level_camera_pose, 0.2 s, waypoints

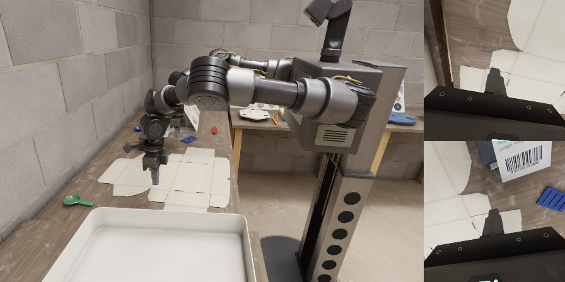R -147 499 1129, 0 100 0, 7 0 100, 0. L -174 496 741, 1 100 0, 7 0 100, 0. Base. Camera 581, 2 41 91, 100 -5 0
R463625532500600500507500600000 L457624435501600500507500600000 B500500500

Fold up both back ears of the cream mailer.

R464636532500600500507500600000 L457635435500600500507500600000
